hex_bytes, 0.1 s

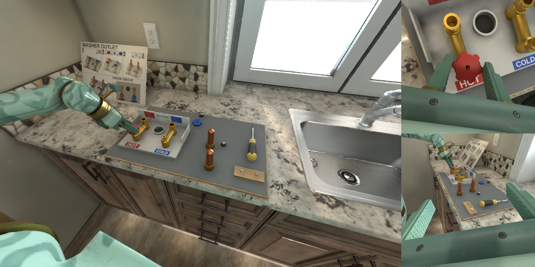R 376 206 63, -77 7 64, 59 -31 75, 110. L -264 381 432, 36 87 34, 70 0 -72, 46. Base. Camera 471, 0 69 72, 100 0 0

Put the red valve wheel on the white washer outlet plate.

800800800800800800000800800800800800800ABF800800800
